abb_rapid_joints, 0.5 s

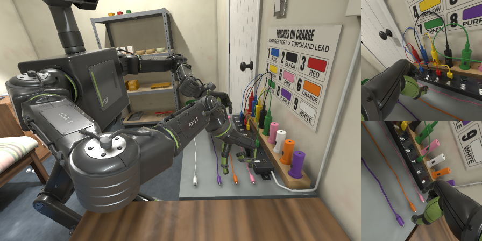R joints 75 38 -88 103 46 -71 42, 528 -134 845, 1 -26 -97, 91 41 -10, 48, tips 15 4 124, 15 90 125, 6 43 74, -10 40 66, -21 39 59. L joints 79 40 -97 116 24 -97 131, 528 178 886, 40 -8 -91, -66 -72 -23, 10, tips 15 -29 124, 15 -65 126, 6 -43 74, -10 -40 66, -22 -39 60. Torso joints 383. Base. Camera 446 -584 1241, -16 88 -44, 99 12 -11
T_ROB_R: MoveAbsJ [75.3,37.6,-87.9,102.6,46.0,-70.7,42.1], vmax, fine, tool0;
T_ROB_R: g_MoveTo 48.3;
T_ROB_R: Set_thumb [15.2,3.5,124.3];
T_ROB_R: Set_index [14.9,90.3,125.4];
T_ROB_R: Set_middle [6.5,43.3,74.0];
T_ROB_R: Set_ring [-10.0,40.0,66.0];
T_ROB_R: Set_little [-21.1,39.1,59.4];
T_ROB_L: MoveAbsJ [78.6,39.6,-97.3,116.2,24.0,-97.0,131.3], vmax, fine, tool0;
T_ROB_L: g_MoveTo 10.5;
T_ROB_L: Set_thumb [14.8,-28.8,124.3];
T_ROB_L: Set_index [15.4,-65.4,125.8];
T_ROB_L: Set_middle [6.2,-43.3,73.9];
T_ROB_L: Set_ring [-10.0,-40.2,66.3];
T_ROB_L: Set_little [-21.6,-39.2,59.7];
Set_torso [382.8];
Set_base [0.0,0.0,0.0];

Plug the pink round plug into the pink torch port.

T_ROB_R: MoveAbsJ [73.1,38.2,-88.5,102.0,43.3,-68.1,42.1], vmax, fine, tool0;
T_ROB_R: g_MoveTo 48.6;
T_ROB_R: Set_thumb [15.9,3.6,124.2];
T_ROB_R: Set_index [14.8,90.5,125.2];
T_ROB_R: Set_middle [6.5,43.5,73.6];
T_ROB_R: Set_ring [-10.1,40.1,66.0];
T_ROB_R: Set_little [-20.8,39.0,59.4];
T_ROB_L: MoveAbsJ [81.0,43.8,-98.6,117.2,26.0,-89.9,120.4], vmax, fine, tool0;
T_ROB_L: g_MoveTo 48.2;
T_ROB_L: Set_thumb [14.7,-3.6,124.4];
T_ROB_L: Set_index [15.2,-90.5,125.9];
T_ROB_L: Set_middle [6.1,-43.3,74.1];
T_ROB_L: Set_ring [-10.1,-40.3,65.7];
T_ROB_L: Set_little [-21.3,-39.2,59.8];
